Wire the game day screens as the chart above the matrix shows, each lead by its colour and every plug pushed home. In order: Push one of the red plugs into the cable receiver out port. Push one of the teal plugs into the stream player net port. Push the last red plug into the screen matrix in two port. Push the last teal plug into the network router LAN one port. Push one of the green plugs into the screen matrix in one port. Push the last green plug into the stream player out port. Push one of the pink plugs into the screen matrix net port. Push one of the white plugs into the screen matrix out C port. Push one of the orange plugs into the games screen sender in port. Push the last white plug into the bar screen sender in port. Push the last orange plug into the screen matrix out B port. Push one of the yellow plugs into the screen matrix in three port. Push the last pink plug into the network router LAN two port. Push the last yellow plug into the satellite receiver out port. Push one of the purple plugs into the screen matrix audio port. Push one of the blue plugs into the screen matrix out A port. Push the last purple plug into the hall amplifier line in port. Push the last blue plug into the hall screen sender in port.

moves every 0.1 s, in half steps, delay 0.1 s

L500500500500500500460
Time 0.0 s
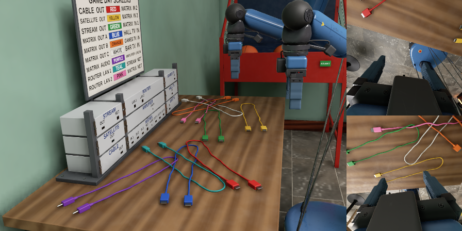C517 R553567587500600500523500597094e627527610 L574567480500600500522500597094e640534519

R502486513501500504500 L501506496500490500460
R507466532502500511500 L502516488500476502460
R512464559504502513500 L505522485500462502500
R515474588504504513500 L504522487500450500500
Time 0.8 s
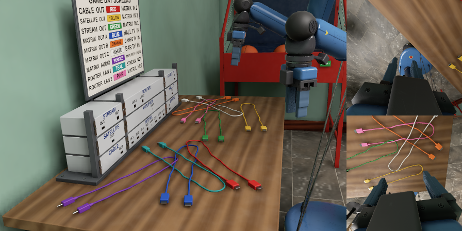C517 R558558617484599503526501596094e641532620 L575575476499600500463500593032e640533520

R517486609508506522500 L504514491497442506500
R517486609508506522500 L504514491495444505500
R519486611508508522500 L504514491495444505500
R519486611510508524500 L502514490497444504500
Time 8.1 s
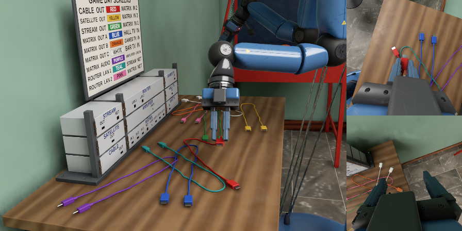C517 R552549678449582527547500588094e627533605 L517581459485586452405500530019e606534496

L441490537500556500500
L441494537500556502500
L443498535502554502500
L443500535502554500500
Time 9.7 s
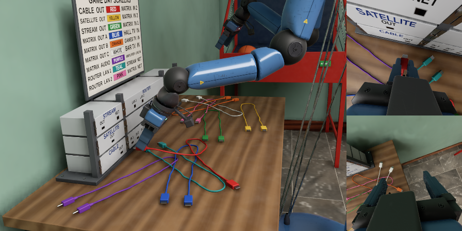C517 R552549678449582527547500588094e627533605 L463599492451585516531500595019e568528491

L475518510
hold
hold
L502498500
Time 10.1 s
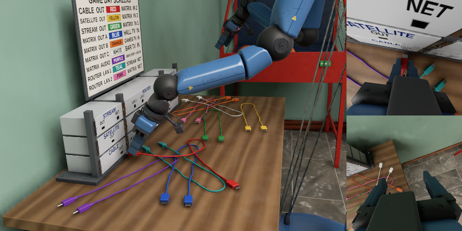C517 R552549678449582527547500588094e627533605 L459602493451586516531500595019e564527491

hold
hold
hold
L490500501498500498500
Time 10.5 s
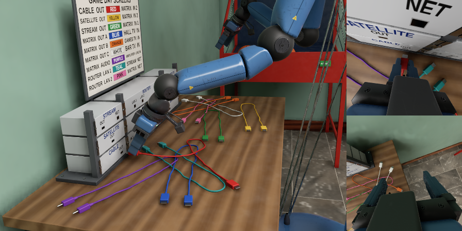C517 R552549678449582527547500588094e627533605 L459602493451586516531500595019e564527491

L480500500498500496500
L480500502
L486500505
L490500503
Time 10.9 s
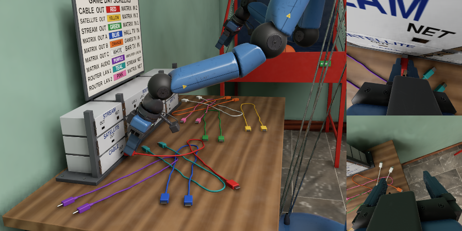C517 R552549678449582527547500588094e627533605 L456602494452587515531500595019e558524491

L492498503
L490500503
L486500505
L484500505
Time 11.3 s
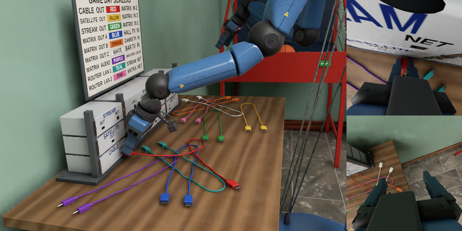C517 R552549678449582527547500588094e627533605 L455602494453587515531500595019e556523491

L482500504
L480500504
L477500506
L482500504
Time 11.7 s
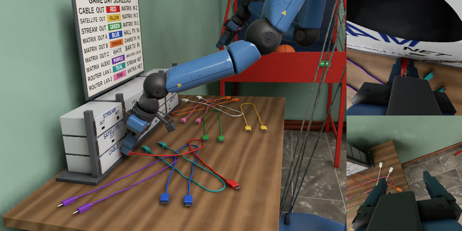C517 R552549678449582527547500588094e627533605 L453602494454587515531500595019e554522491

L486500503
L496500500
L504500498
L506500499
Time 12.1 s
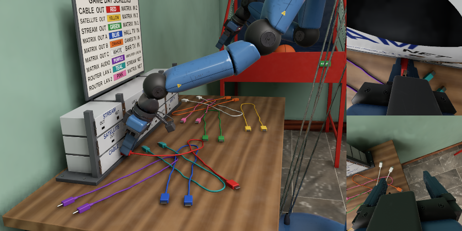C517 R552549678449582527547500588094e627533605 L453602494453587515531500595019e556523492

hold
hold
hold
L504498498500500500513
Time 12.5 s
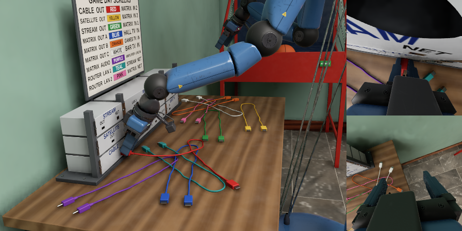C517 R552549678449582527547500588094e627533605 L453602494452586515531500595019e556523492

hold
hold
hold
hold
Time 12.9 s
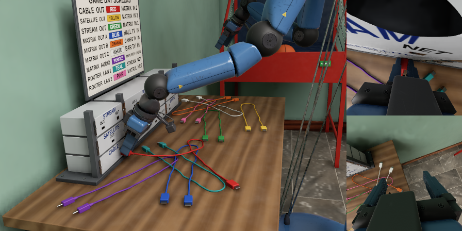C517 R552549678449582527547500588094e627533605 L454602494452586515531500595029e557523491

hold
L502500500
L510494497
L521484494
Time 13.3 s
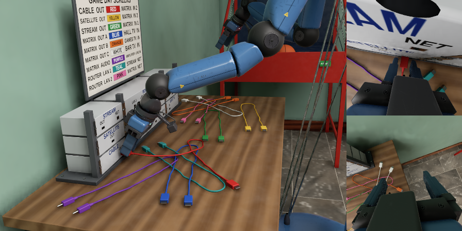C517 R552549678449582527547500588094e627533605 L455601494452586515531500595032e559524491

L535472489
L547464488500504500495
L557462493500518500500
L558466505500534500500
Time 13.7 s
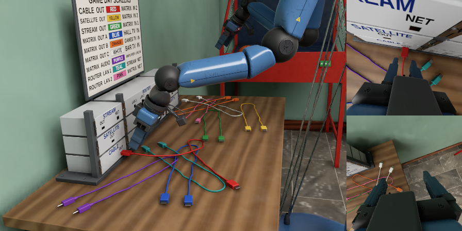C517 R552549678449582527547500588094e627533605 L465594492453586518536500593032e570529491

L538480527500548500500
L514496549500556498500
L503508558500556498500
L501516554500554500500
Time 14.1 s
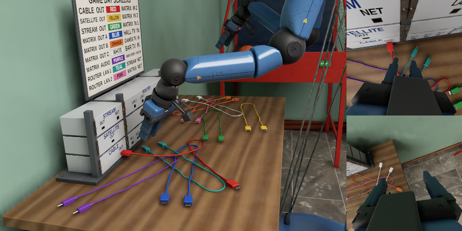C517 R552549678449582527547500588094e627533605 L470592501464587534569501573032e570529491

L499530540502542500500
L496540528502528500500
L499528514500514500500
hold
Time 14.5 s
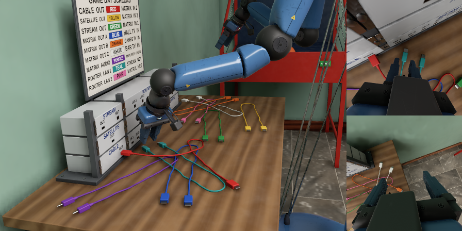C517 R552549678449582527547500588094e627533605 L469599507473587542584500555027e562526491

hold
hold
L495514508500502500500
L489530513
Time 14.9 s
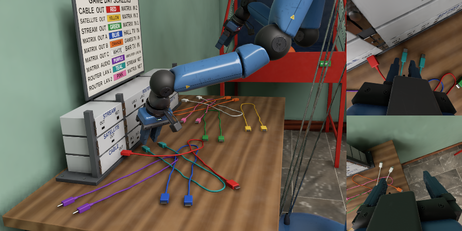C517 R552549678449582527547500588094e627533605 L469600508473587542584500554027e561525491

L489532515
L491526513
L493518509
L497512506500500500473
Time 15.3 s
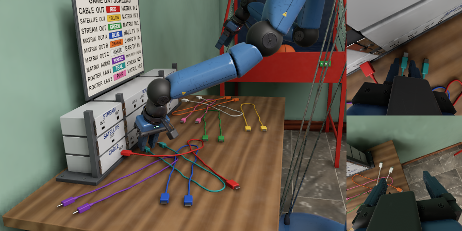C517 R552549678449582527547500588094e627533605 L467607511473587542584500554027e556523492

L500506504
hold
L500500500
hold
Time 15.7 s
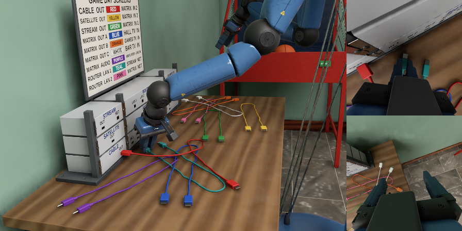C517 R552549678449582527547500588094e627533605 L467607511473587542584500554014e555522492

hold
hold
hold
L500466498500494500500
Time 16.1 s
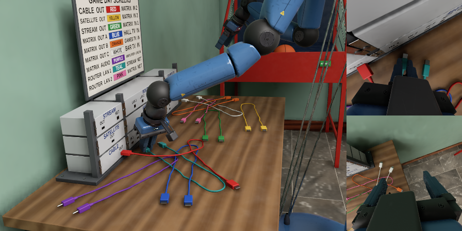C517 R552549678449582527547500588094e627533605 L467607511473587542584500554014e555522492

L501434492500486500500
L504420472500470500500
L506418452502454502500
L505422440502446502500
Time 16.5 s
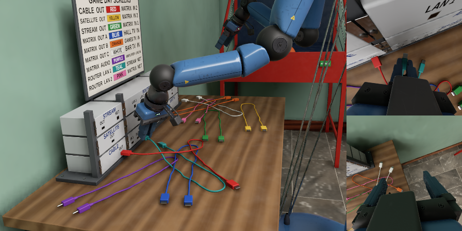C517 R552549678449582527547500588094e627533605 L467591505464586535571501571014e567528492

L503430436502446502500
L497432436502448502500
L487436443502452502500
L466460471500466500500
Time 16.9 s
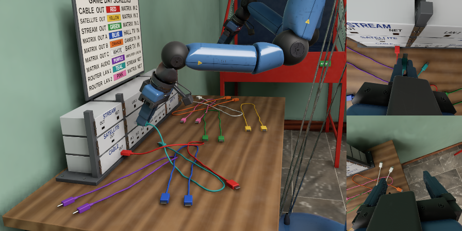C517 R552549678449582527547500588094e627533605 L467576492452585520538500592014e574530492

L452484500500482500500
L465496509
hold
hold
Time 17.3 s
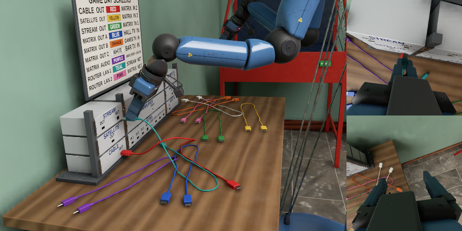C517 R552549678449582527547500588094e627533605 L460575492450585516531500595014e569528492

hold
hold
hold
hold
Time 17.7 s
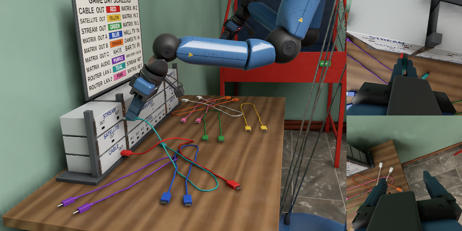C517 R552549678449582527547500588094e627533605 L460574492450585516531500595014e569528492

L490500503498500498500
L483500507498500496500
L483498507
L488498503
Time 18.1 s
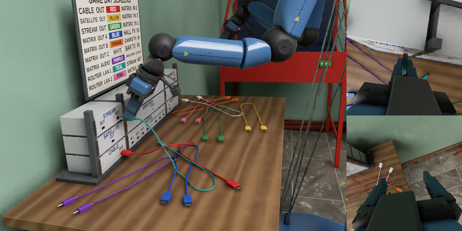C517 R552549678449582527547500588094e627533605 L457574493452586516531500595014e565527492

L490498503
L492500503
L490500503
L488498505
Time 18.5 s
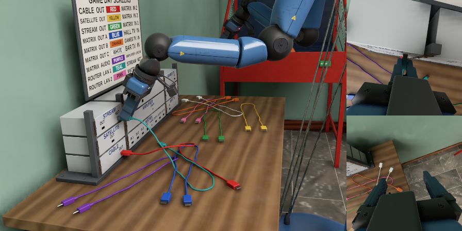C517 R552549678449582527547500588094e627533605 L455574494452586516531500595014e563526492

L486498505
L482498504
L481498506
L479498506
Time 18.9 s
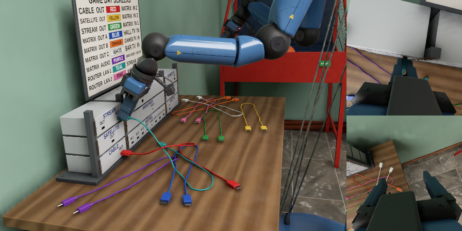C517 R552549678449582527547500588094e627533605 L454574494453587515531500595014e561525492

L479500506
L486500505
L498498500
L508498497
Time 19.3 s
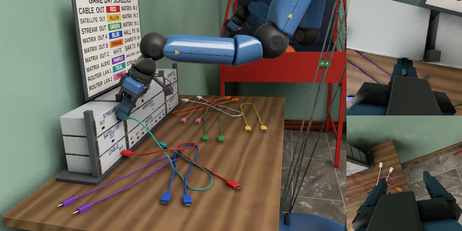C517 R552549678449582527547500588094e627533605 L453574494452587515531500595014e561525492

hold
L508498499
hold
hold
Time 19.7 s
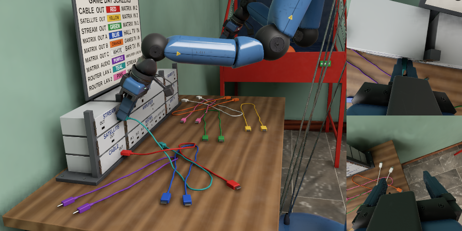C517 R552549678449582527547500588094e627533605 L453574494451586516531500595014e562526492

L508498499500500500513
L508498499
hold
L508498499
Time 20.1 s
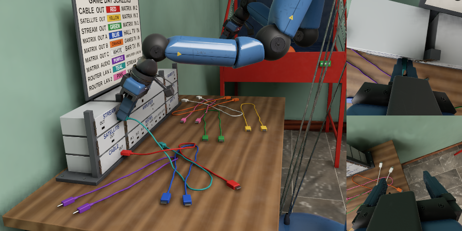C517 R551549678449582527547500588094e627533605 L453575494451586516531500595016e562526492

hold
hold
L502500498
L508494497
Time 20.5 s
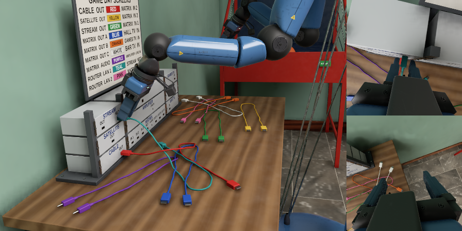C517 R552549678449582527547500588094e627533605 L455574494451586515531500595027e563526492

L519484494
L533472489
L550464484500498500505
L568468474500484500500
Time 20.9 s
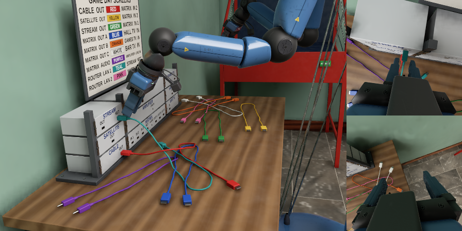C517 R552549678449582527547500588094e627533605 L462569492451586515530500595027e569529492

L581480465500466500500
L578498460500454498500
L566512459500446498500
L558516461500442500500
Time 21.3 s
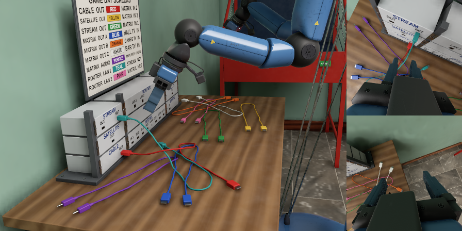C517 R552549678449582527547500588094e627533605 L478567483449586499498500600032e585533493

L553514462500440500500
L549508464500442500500
L547504468500442500500
L547504468500442500500
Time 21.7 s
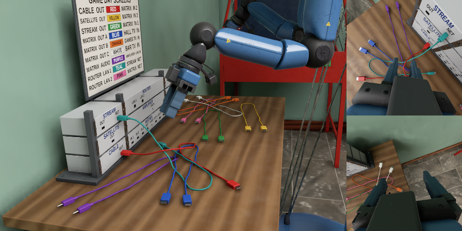C517 R552549678449582527547500588094e627533605 L489569475455586477455500589032e594534495

L547502468500442500500
L547502470500442498500
L545504470500442498500
L543506470500442500500
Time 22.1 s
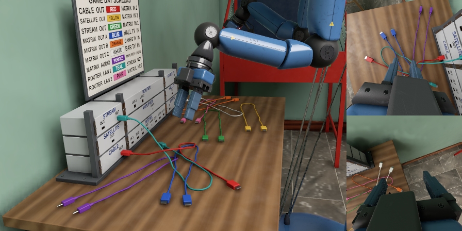C517 R552549678449582527547500588094e627533605 L500570469469586460421500561032e596534495

L543510470500442500500
L543516470500442500500
L543522470500442500500
L543530472500442498500
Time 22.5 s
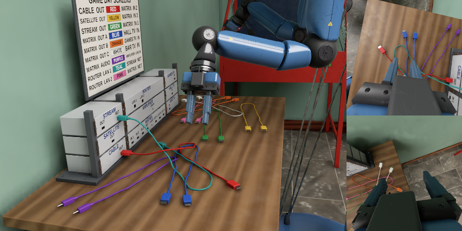C517 R552549678449582527547500588094e627533605 L509574462489586451402499521032e595534495

L540536473500442498500
L536544475500442500500
L536552475500442500500
L536562475500444500500
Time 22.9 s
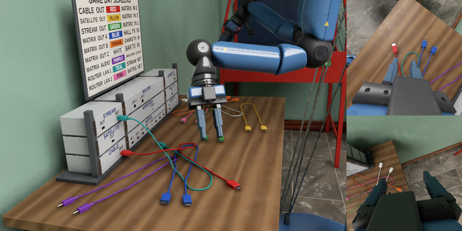C517 R552549678449582527547500588094e627533605 L518583456512586451403500476032e590533494

L534566475502450500500
L528564478502468500500
L520556482500484502500
L511534491
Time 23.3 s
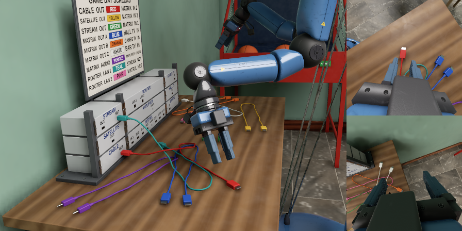C517 R552549678449582527547500588094e627533605 L524598451524587456413500452032e587533493

L504510498
hold
hold
L505514490500498500500
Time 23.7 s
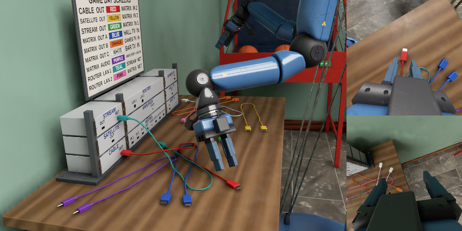C517 R552549678449582527547500588094e627533605 L524599451524587456413499451032e587533493

L511528483500496500500
L511530483
L509526485
L507520489
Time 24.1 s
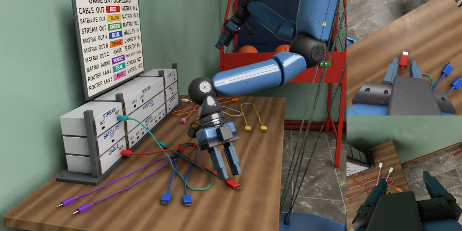C517 R552549678449582527547500588094e627533605 L527605447525587457414500450032e587533492

L504514494500500500468
hold
hold
hold
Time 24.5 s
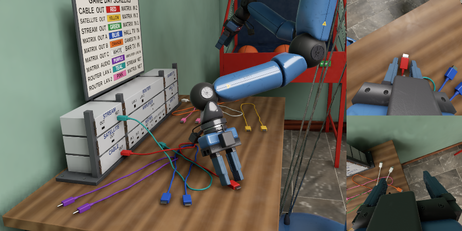C517 R552549678449582527547500588094e627533605 L527607446525587457414500450022e586533492

hold
hold
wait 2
L498466504500506500500
L491432511500514500500
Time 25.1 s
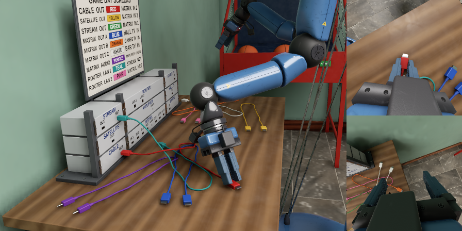C517 R552549678449582527547500588094e627533605 L527606446525587457413500450019e588533492

L479420530500530500500
L468422549498546498500
L461432559498556498500
L459446561500558500500
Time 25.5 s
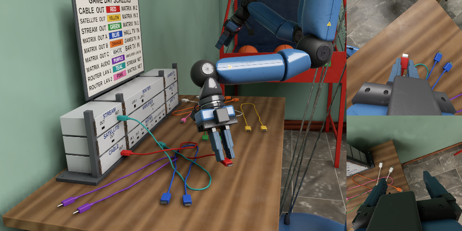C517 R552549678449582527547500588094e627533605 L521589454512586451403500475019e594534495

L459460561500558500500
L459470561500558500500
L459478559500556500500
L459484559500556500500
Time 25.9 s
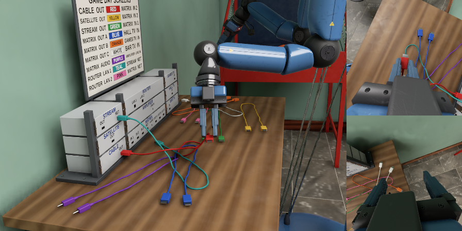C517 R552549678449582527547500588094e627533605 L512581468490586450402500519019e598534495

L461490559500558500500
L461494559500558500500
L461496557500558500500
L461498557502556500500
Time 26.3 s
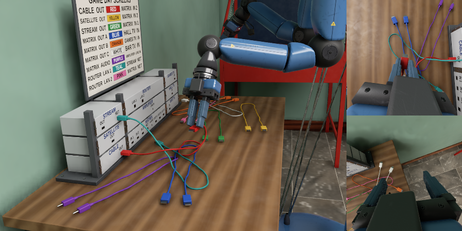C517 R552549678449582527547500588094e627533605 L504579481470586459419501559019e600534495

L461502557502556500500
L461506557500558502500
L459510559500558502500
L459514561500556500500
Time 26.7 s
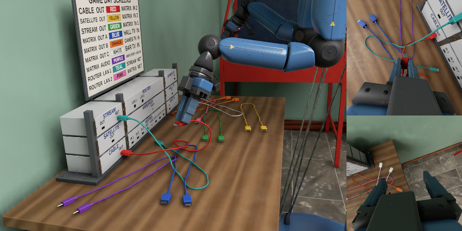C517 R552549678449582527547500588094e627533605 L495580494455586475452501588019e599534495

L459520561502556500500
L459528561502558500500
L457540563500558500500
L455552562500556500500
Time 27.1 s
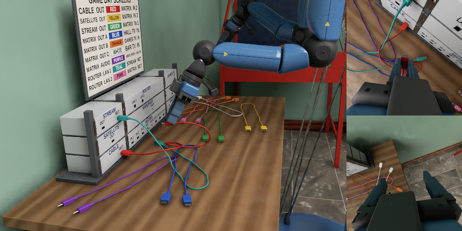C517 R552549678449582527547500588094e627533605 L485585507449586497494500600019e593534496

L451558560502552500500
L445558554502544500500
L446550540502524500500
L454538524500508500500
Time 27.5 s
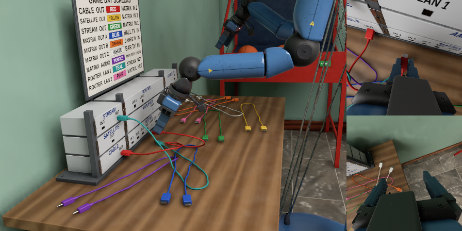C517 R552549678449582527547500588094e627533605 L474598520451586515530500596019e578531499

L473520510
hold
hold
hold
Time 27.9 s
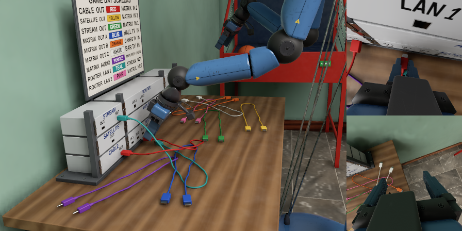C517 R552549678449582527547500588094e627533605 L469602522451586516531500595019e574530500

hold
hold
L498500500
L498500500
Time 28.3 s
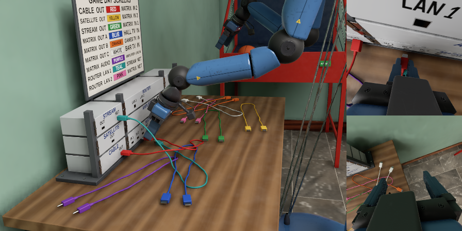C517 R552549678449582527547500588094e627533605 L469602522451586516531500595019e574530500

hold
hold
L492500503
L483502507502500500500
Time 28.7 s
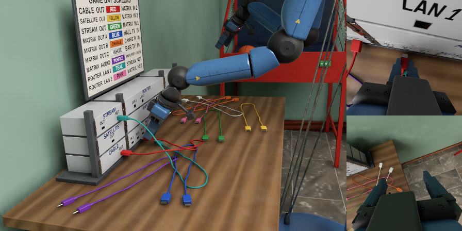C517 R552549678449582527547500588094e627533605 L469602522451586516531500595019e573530500

L481502506
L486500505
L490500503
L490500503
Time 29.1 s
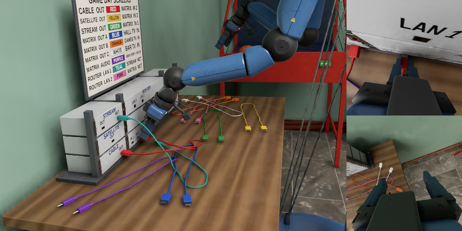C517 R552549678449582527547500588094e627533605 L465602523451586516531500595019e570529500

L488500505
L486500505
L482500504
L482500504
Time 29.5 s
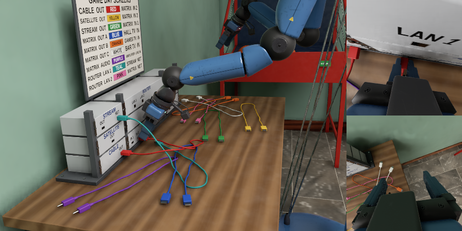C517 R552549678449582527547500588094e627533605 L464602524452586516531499595019e567528501

L479500506
L475500506
L479500506
L484500505
